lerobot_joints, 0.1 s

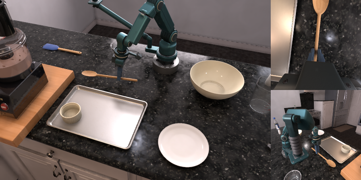R joints 28 26 112 -11 39 63, 220 -193 44, -1 -13 -99, -99 -13 2, 11. Camera 995 160 776, -68 -23 -70, -32 95 0
{"j1.pos": 28.1, "j2.pos": 26.0, "j3.pos": 112.5, "j4.pos": -10.7, "j5.pos": 38.7, "j6.pos": 62.6, "grip.pos": 13}

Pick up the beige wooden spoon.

{"j1.pos": 24.7, "j2.pos": 25.5, "j3.pos": 104.7, "j4.pos": -17.2, "j5.pos": 52.3, "j6.pos": 57.2, "grip.pos": 0}
